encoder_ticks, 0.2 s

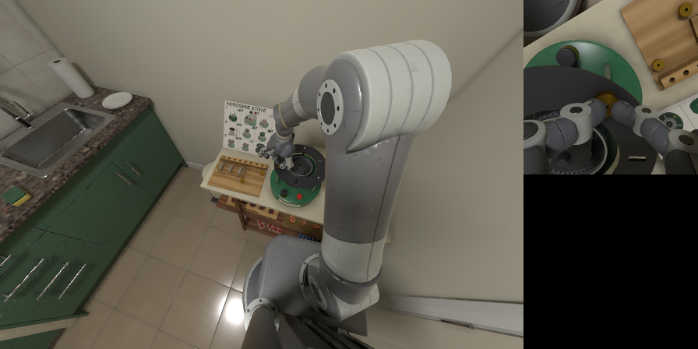R joints -34 21 -10 115 -7 49 -48, 496 206 1053, 2 2 -100, 58 82 3, 4, tips 0 -17 172, 30 95 176, 0 10 175, -30 100 174. Torso joints 853. Base. Camera 7 173 1709, 53 12 -84, 23 -97 0
1663,2290,1931,3360,1971,2611,1503,4,0,-17,172,30,95,176,0,10,175,-30,100,174,853,0,0,2048

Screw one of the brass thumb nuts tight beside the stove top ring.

1628,2298,1893,3363,1995,2602,1674,0,0,0,165,30,96,176,0,-20,157,-30,99,175,853,0,0,2048
